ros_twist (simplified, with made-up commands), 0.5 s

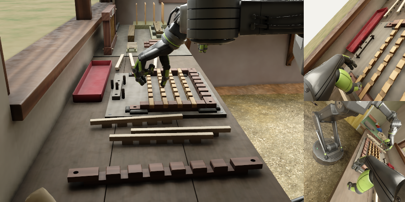R 440 -385 84, 0 0 -100, -35 94 0, 43, tips 15 18 124, 24 75 125, 7 76 125, -10 40 66, -21 39 59. L 505 111 78, 2 -1 -100, -100 4 -2, 48, tips 15 -15 124, 24 -78 126, 6 -78 125, -10 -41 65, -22 -40 59. Base. Camera 220 1016 378, 28 -89 -36, -95 -30 -1

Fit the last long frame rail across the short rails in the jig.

right_twist: {linear: {x: -0.001, y: 0.000, z: 0.000}, angular: {x: 0.00, y: 0.00, z: 0.00}}
right_gripper: {position: 0.043}
right_thumb: {thumb_x: 0.000, thumb_y: 0.000, thumb_z: 0.000}
right_index: {index_x: 0.000, index_y: 0.000, index_z: 0.000}
right_middle: {middle_x: 0.000, middle_y: 0.000, middle_z: 0.000}
right_ring: {ring_x: 0.000, ring_y: 0.000, ring_z: 0.000}
right_little: {little_x: 0.000, little_y: 0.000, little_z: 0.000}
left_twist: {linear: {x: -0.090, y: 0.222, z: 0.001}, angular: {x: 0.01, y: 0.03, z: -0.72}}
left_gripper: {position: 0.048}
left_thumb: {thumb_x: 0.000, thumb_y: 0.000, thumb_z: 0.000}
left_index: {index_x: 0.000, index_y: 0.000, index_z: 0.000}
left_middle: {middle_x: 0.000, middle_y: 0.000, middle_z: 0.000}
left_ring: {ring_x: 0.000, ring_y: 0.002, ring_z: 0.002}
left_little: {little_x: 0.002, little_y: 0.003, little_z: 0.003}
cmd_vel: {linear: {x: 0.000, y: 0.000}, angular: {z: 0.000}}
